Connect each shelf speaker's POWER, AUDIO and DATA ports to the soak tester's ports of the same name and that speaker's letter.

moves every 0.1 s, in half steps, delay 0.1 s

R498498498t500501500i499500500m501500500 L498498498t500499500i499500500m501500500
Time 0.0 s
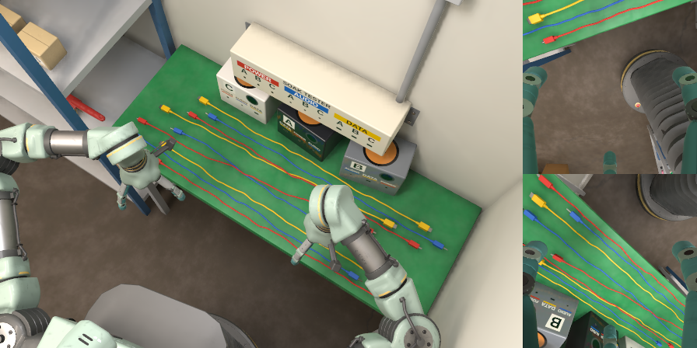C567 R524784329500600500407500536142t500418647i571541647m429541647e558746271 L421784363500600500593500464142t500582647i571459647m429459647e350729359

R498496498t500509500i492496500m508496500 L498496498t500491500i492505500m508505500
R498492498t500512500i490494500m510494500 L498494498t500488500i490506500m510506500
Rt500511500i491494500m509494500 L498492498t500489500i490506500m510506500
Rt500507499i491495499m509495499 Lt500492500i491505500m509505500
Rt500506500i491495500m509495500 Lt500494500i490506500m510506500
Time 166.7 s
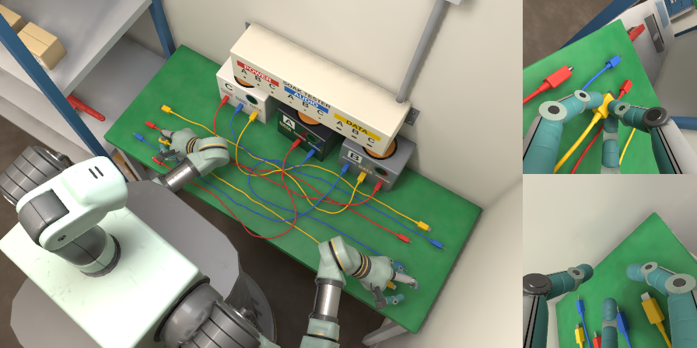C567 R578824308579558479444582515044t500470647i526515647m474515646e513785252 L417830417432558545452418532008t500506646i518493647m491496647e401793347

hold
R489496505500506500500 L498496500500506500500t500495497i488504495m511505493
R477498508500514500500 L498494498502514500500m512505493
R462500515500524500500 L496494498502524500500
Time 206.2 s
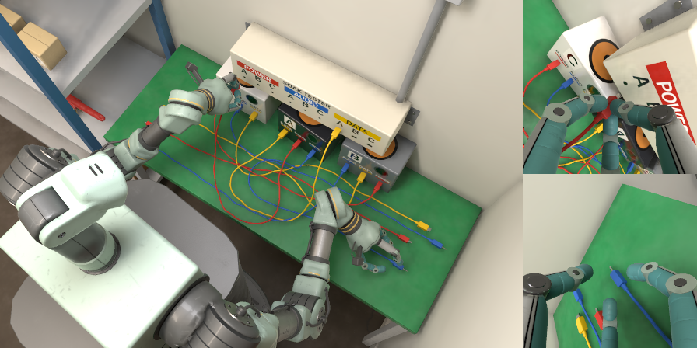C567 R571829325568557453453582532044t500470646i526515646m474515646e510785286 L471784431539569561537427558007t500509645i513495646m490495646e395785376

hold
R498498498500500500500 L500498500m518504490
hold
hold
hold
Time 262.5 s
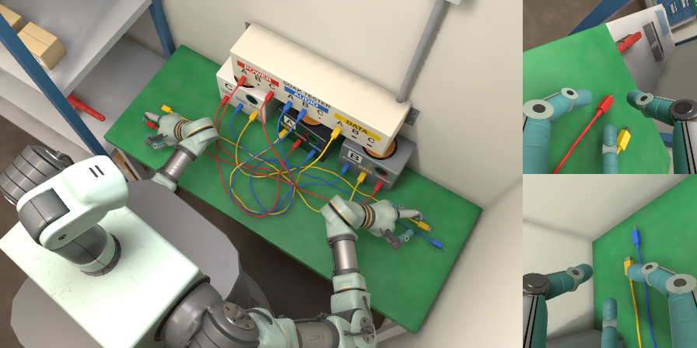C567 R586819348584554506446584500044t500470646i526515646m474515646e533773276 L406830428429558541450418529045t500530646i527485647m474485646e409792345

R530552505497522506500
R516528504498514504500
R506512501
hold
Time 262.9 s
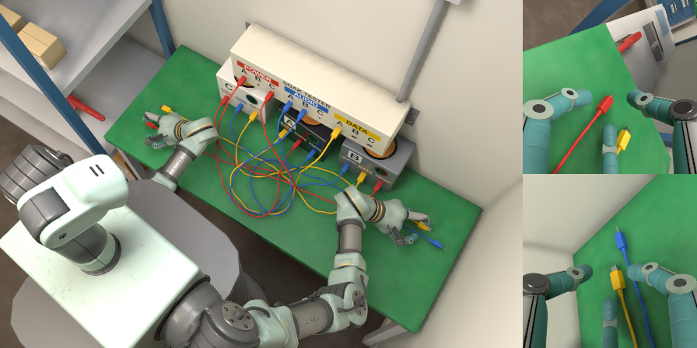C567 R593830349581557491443582507044t500470646i526515646m474515646e530772290 L406830428429558541450418529045t500530646i527485647m474485646e409792345

R498498498
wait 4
R498496500 L496500500
hold
hold
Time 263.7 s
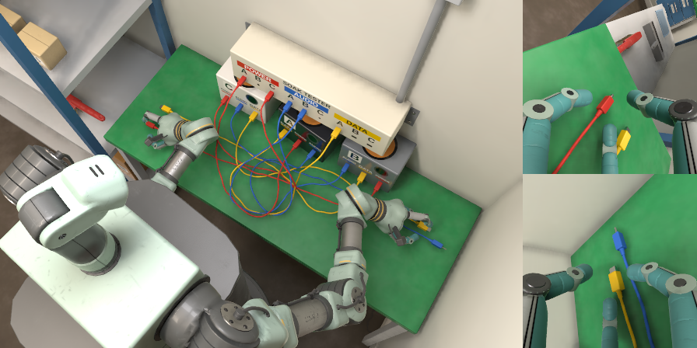C567 R593830349581558491443582507044t500470646i526515646m474515646e530772290 L406830428429558541450418529045t500530646i527485647m474485646e409792345

L498498500
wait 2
L493506509t500496500i496502500m504503500
L490514521502498500500
L485520527t500496500i496502500
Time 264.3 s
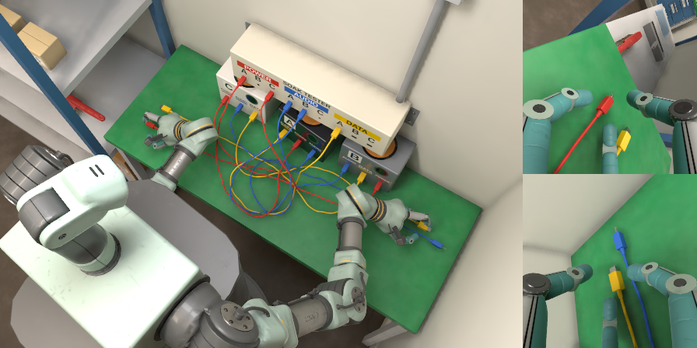C567 R593830349581558491443582507044t500470646i526515646m474515646e530772290 L406830428429558541450418529043t500529646i526485646m475485646e409792346

L488522525t500496500i496502500m504502500
L488522517t500496500i496502500m504502500
L491522509t500496500i496503500m504502500
L491516505t500496500i496503500m504502500
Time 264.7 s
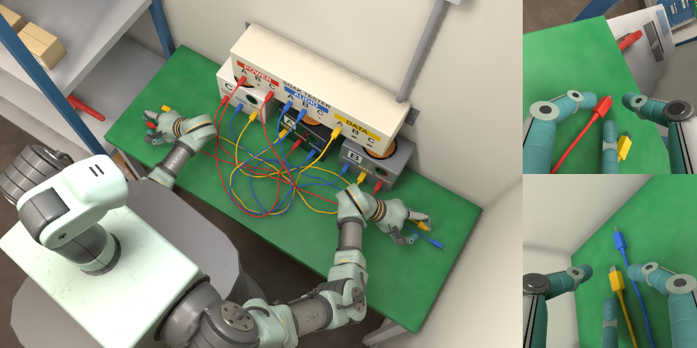C567 R593830349581558491443582507044t500470646i526515646m474515646e530772290 L404835433428557540450418528030t500523646i520488647m480488646e407792350

L496510502t500496500i496503500m504502500
L496508500t500496500i496502500m504502500
Lt500496500i495501500m504501500
Lt500496500i495501500m504501500
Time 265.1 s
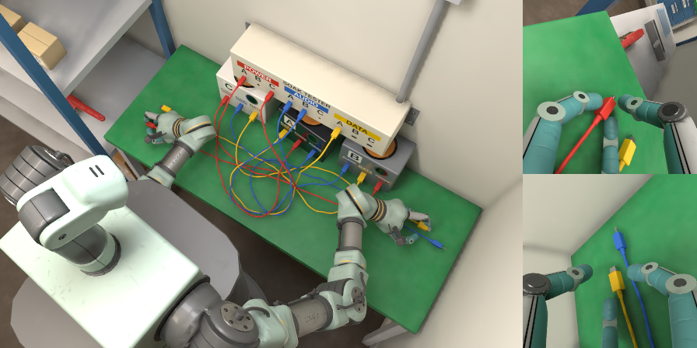C567 R593830349581558491443582507044t500470646i526515646m474515646e530772290 L403837433429557541450418528020t500518646i516493646m484493646e407792351

Lt500496500i495500500m504501500
Lt500496500i495500500m504500500
Lt500496500i499498500m500498500
L498502500t500496500
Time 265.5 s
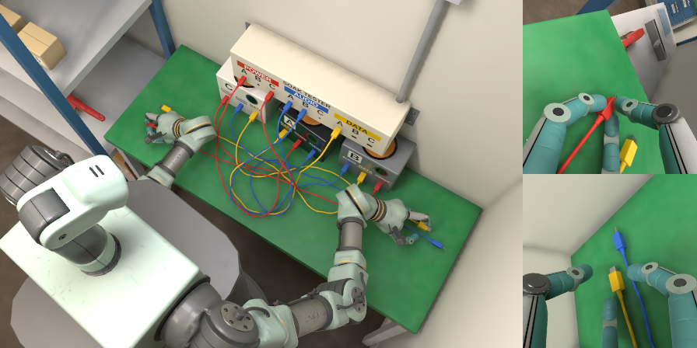C567 R593830349581558491443582507044t500470646i526515646m474515646e530772290 L403837433429557541450418528012t500513646i513495647m487495646e407792351

Lt500496500
Lt500496500
L498500498t500496500
L498498498t500499499i497499499m502499500
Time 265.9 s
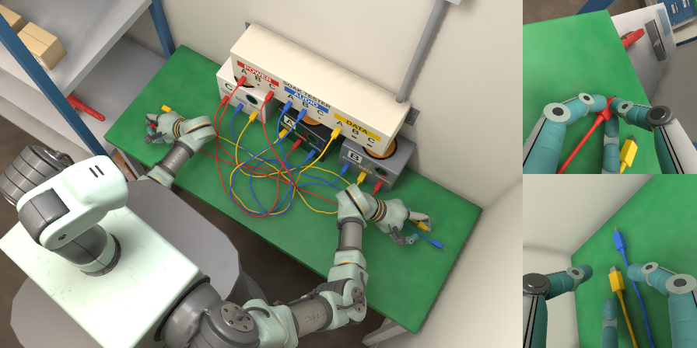C567 R593830349581558491443582507044t500470646i526515646m474515646e530772290 L403837433428557541450418528009t500509647i513495646m486494646e407792351

L498496498t500496497i493502497m506502497
L498492498t500494496i489504495m510504495
L498484498i490504495
L498474498t500496498
L498466498
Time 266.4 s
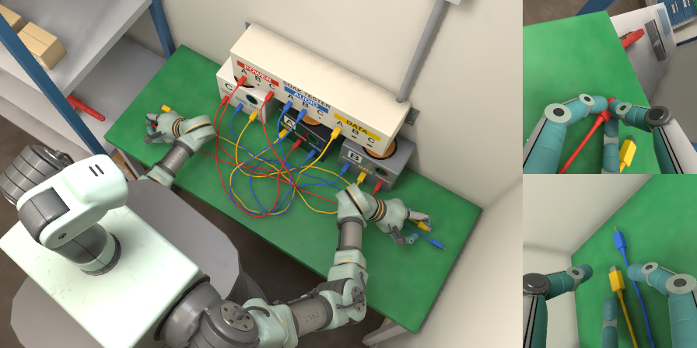C567 R593830349581558491443582507044t500470646i526515646m474515646e530772290 L403836433429557541450418528006t500506645i512495646m487495645e407792351

L498462498
L498464498500498500500
L498474500
L498486500
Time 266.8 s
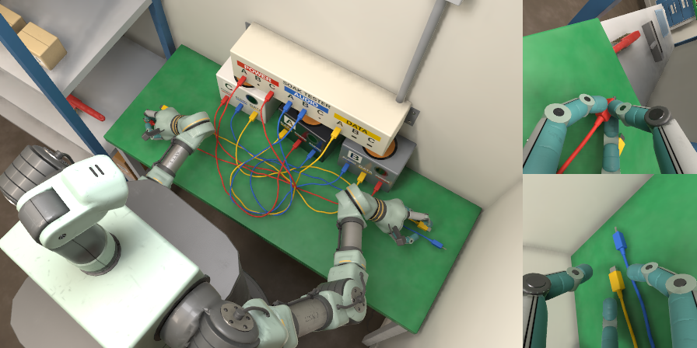C567 R593830349581558491443582507044t500470646i526515646m474515646e530772290 L403831433429557540450418528006t500506645i512495646m487495645e407792350

Lm510503496
hold
hold
L500488498500506500500t500495497i487505493m513505493
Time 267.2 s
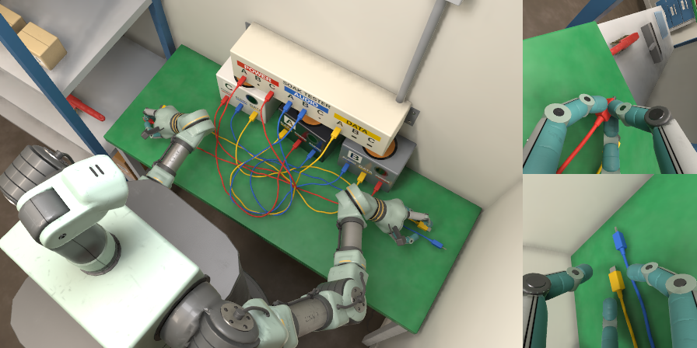C567 R593830349581558491443582507044t500470646i526515646m474515646e530772290 L403829433428557540450418528006t500506645i512495646m487495646e408792350

L504476498500514500500t500494497
L508458497502524500500i486505493m514505493
L511446495502530500500
L515434493502538500500
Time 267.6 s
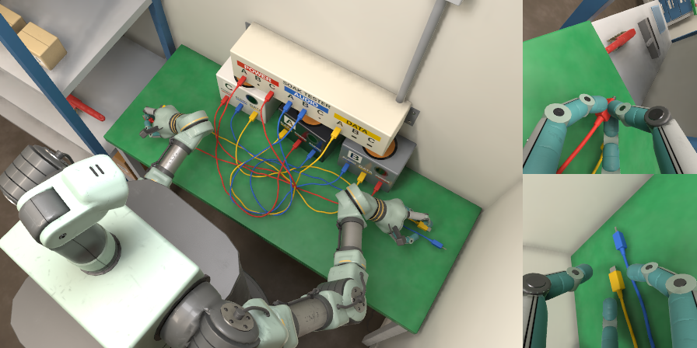C567 R593830349581558491443582507044t500470646i526515646m474515646e530772290 L404825433432557546453418532005t500506645i512495646m488495645e404793347

L519426492502544500500
L523422492502546500500e437506488
L525420492504546500500m514505492
L529422491504546500500i486505492
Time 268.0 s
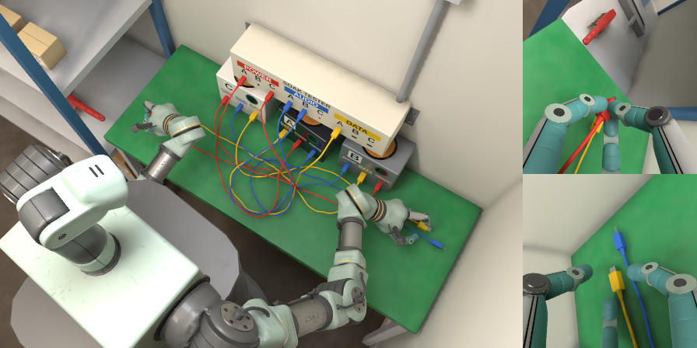C567 R593830349581558491443582507044t500470646i526515646m474515646e530772290 L408815433444557560460418540005t500506645i512495646m488495645e397794344

L533422491502548500500
L535424489502548502500
L539424490502548502500t500495498
L543426488504546500500
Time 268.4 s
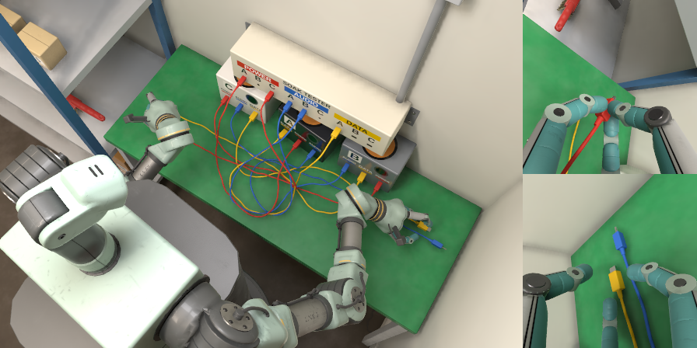C567 R593830349581558491443582507044t500470646i526515646m474515646e530772290 L415800432464555575475417549005t500506645i512495645m488495645e386794344

L549426489504546500500
L555428487504546500500
L564428486502548500500m514504492
L572430483502548500500
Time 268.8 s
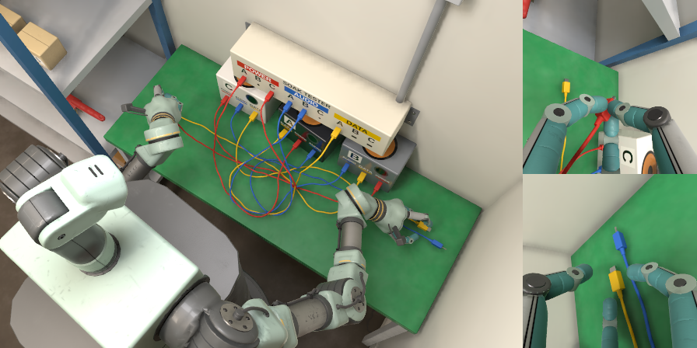C567 R593830349581558491443582507044t500470646i526515646m474515646e530772290 L422790430483554582487416553005t500506645i512495645m488495645e383793347

L582434480502548500500
L595438477504546500500
L605442476504546500500
L613448475502546500500
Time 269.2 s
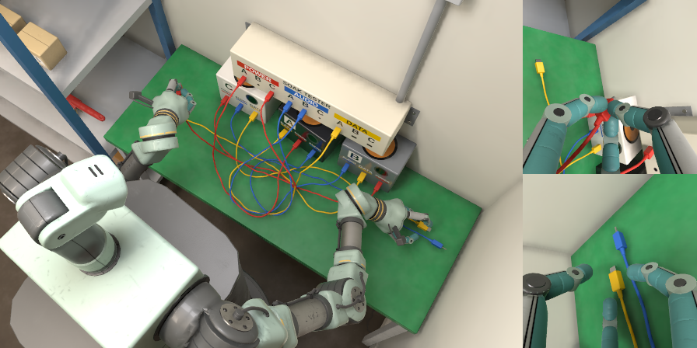C567 R593830349581558491443582507044t500470646i526515646m474515646e530772290 L437779427506553585502415553005t500505645i512495645m488495645e385793353

L617454473502546500500
L619466471502548500500
L617482473502546500500
L605518476502542500500
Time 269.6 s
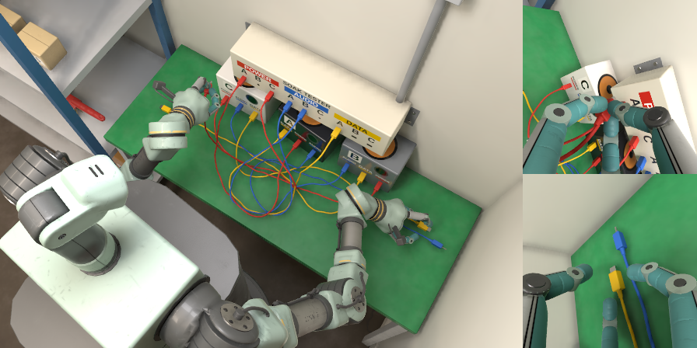C567 R593830349581558491443582507044t500470646i526515646m474515646e530772290 L460771422530552580518414549005t500505645i512495645m488495645e396791361

L590552484502534500500
L572570503502524500500
R496496500 L558568524500516498500t500496497i485504492m515504492
L545550534
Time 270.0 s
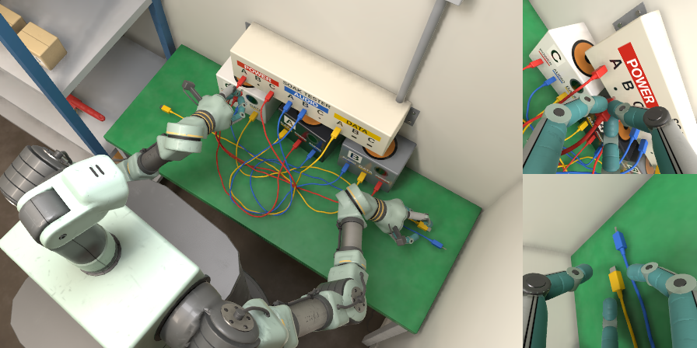C567 R593830349581558491443582507044t500470646i526515646m474515646e530772290 L476779421544551574527414543005t500505645i512495645m488495645e392788368

L531532533
L518514522t500496498
L507504511
hold
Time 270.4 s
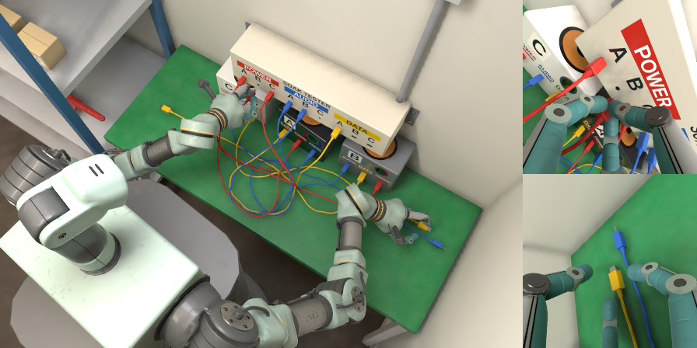C567 R593830349581558491443582507044t500470646i526515646m474515646e530772290 L481785426547551572528414543005t500506645i512495645m488494645e392787371

hold
hold
L499498506
L501498512502498500500
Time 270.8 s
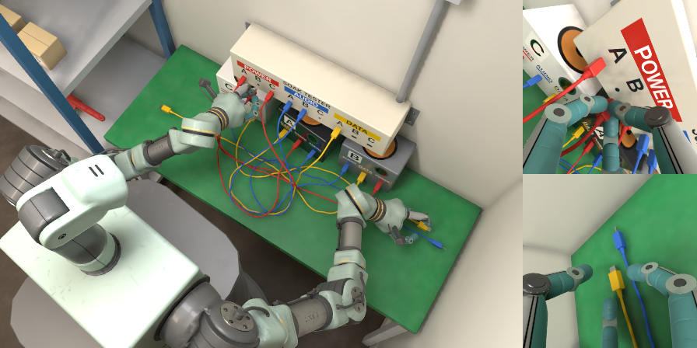C567 R593830349581558491443582507044t500470646i526515646m474515646e529772290 L481785426547551572527414543005t500506645i512495645m488494645e392787372

L503498514
L505496515t500497498
L507496511500500500500
L505496509i484504492
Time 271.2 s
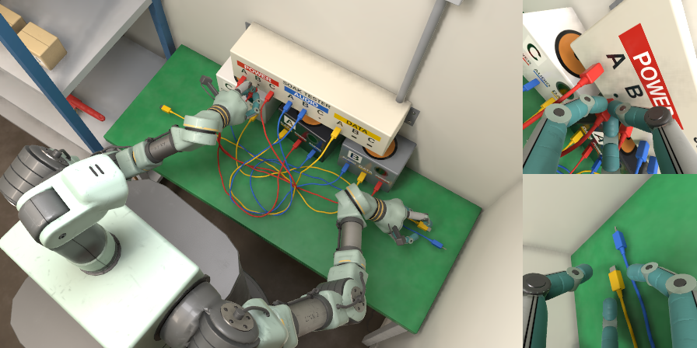C567 R593830349581558491443582507044t500470646i526515646m474515646e530772290 L482785429546551573527414543005t500506645i512495645m488495645e393786373

L504498504t500497499
Li485503492
hold
hold
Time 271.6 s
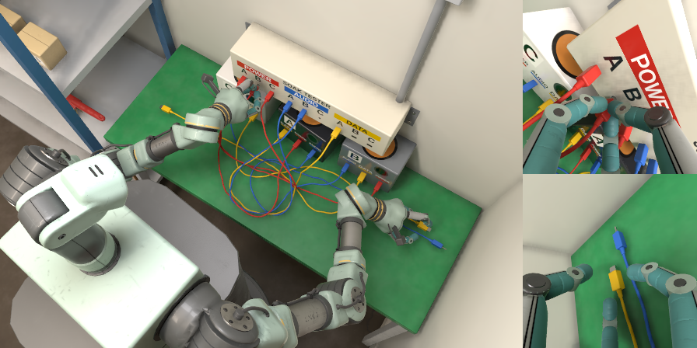C567 R593830349581558491443582507044t500470646i526515646m474515646e530772290 L483785429546551573527414543005t500506645i511495645m488494645e394786374

L500498502t500492496i478508487m522508487
L501498506500502500500t500488493i474510482m525510482
L501498508m526510482
L501498508i474510482
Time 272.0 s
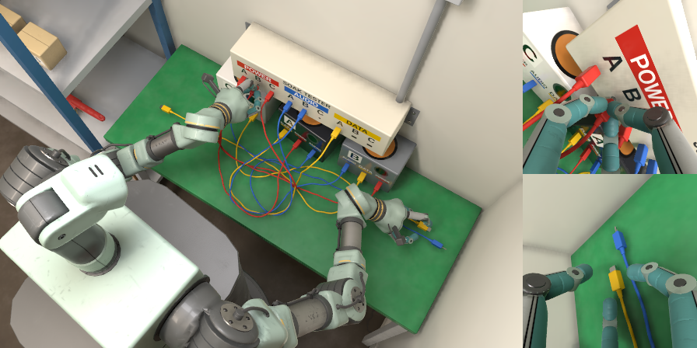C567 R593830349581558491443582507044t500470646i526515646m474515646e530772290 L483785430547551572528414543004t500504644i511495645m488495645e394786374

L503498508t500490494
L503498508
L505500511
L505500511
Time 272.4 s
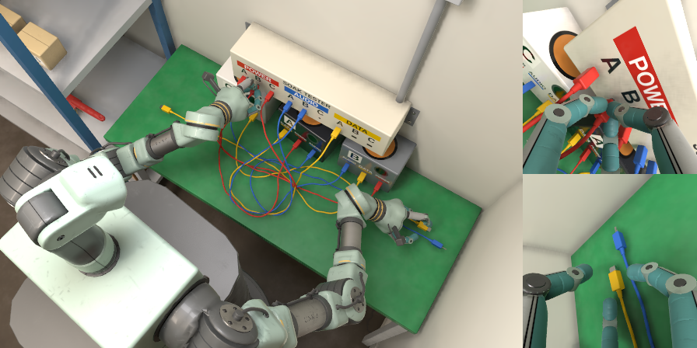C567 R593830349581558491443582507044t500470646i526515646m474515646e529772290 L483785430547551572528414543003t500504644i511495645m488494645e394785375

L505500511
L503500510
L503500508t500491495
hold
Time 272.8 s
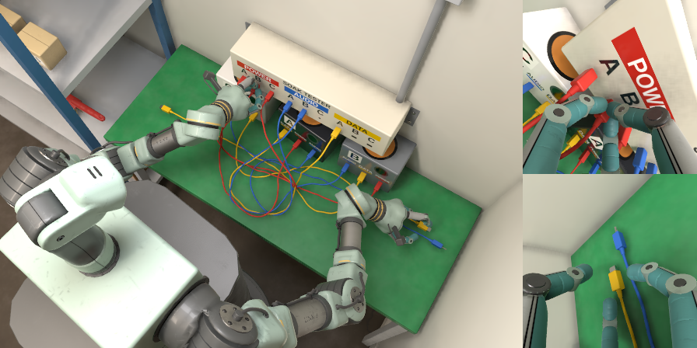C567 R593830349581558491443582507044t500470646i526515646m474515646e529772290 L484785431547551572528414543003t500504644i511495645m488494645e394785376

L501500506
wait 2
R510506505500502500500t500504500i496497500m504498500
R517514510500504500500
R523520514500506500500t500504500i496497500m504498500
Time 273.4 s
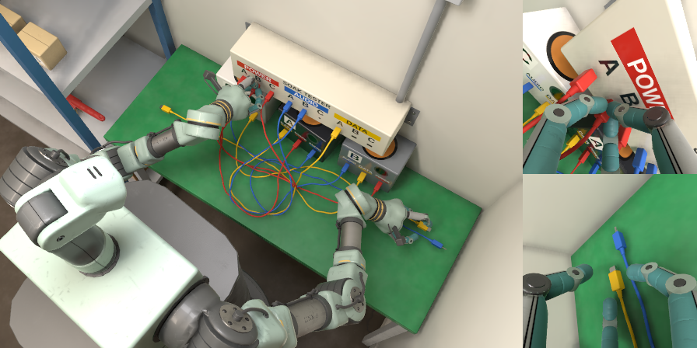C567 R594831349581558490443582507040t500472646i524514647m476514646e529771292 L484785431547551572528414543003t500504644i511495645m488494645e394785376

R521522514500506500500t500501500i499500500m500499500
R517522510t500504499i495497498m504497498 Lt500492496i474509482m526509483
R514518503t500503500i498499500m502499500
R508514499500502500500t500503499i496498499m504498499
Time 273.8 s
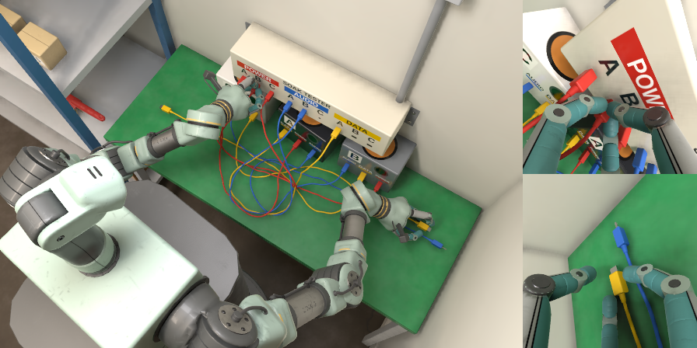C567 R597835351581557488443582509032t500476646i520512646m479512645e528769300 L484785431547551572528414543003t500504644i511495645m488494645e394785376

R502510498t500500501i501501501m500500501
R502510498t500502499i497499499m503499499 L501500506502500500500
Rt500506498i492497498m507496497
Rt500499501i500504502m499502502
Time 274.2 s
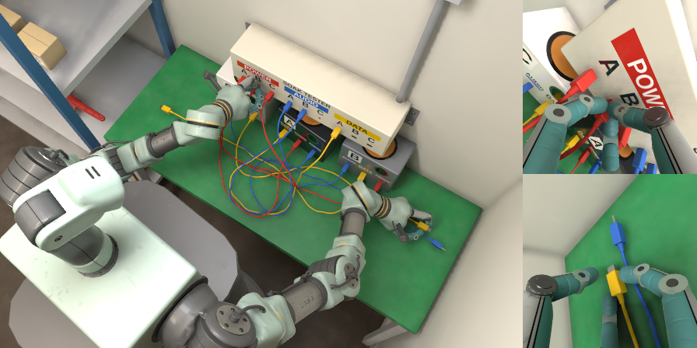C567 R597836352581558487443582509027t500478646i520508645m481509645e527769302 L484785431547551572528414542003t500504644i511495645m488494645e394785376

Ri501506503
Ri502507503m495505503
Rt500499500i502508503m494505502
R506506497t500506500i497503502m502500502 L500500504t500496498i486505492m514505492
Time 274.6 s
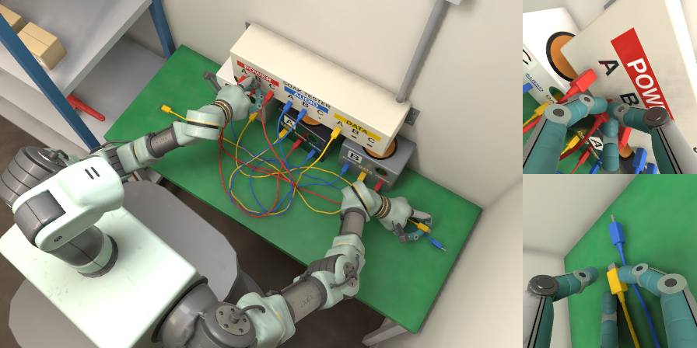C567 R597836352581558487443582509026t500477647i519508645m483509646e527769302 L484785431547550572528414542003t500504644i511495645m488494645e394785376

R508510497502498498500t500506500i497502502m503499501 L498498500t500501500i499500500m501500500
R511510495t500505500 L496496496t500502500i501499500m499499500
Rt500506500i500505501m505499500 L495496493t500503500i502499500m499499500
R513508493t500505500m505499500 L493496489t500503500i503498500m498498500
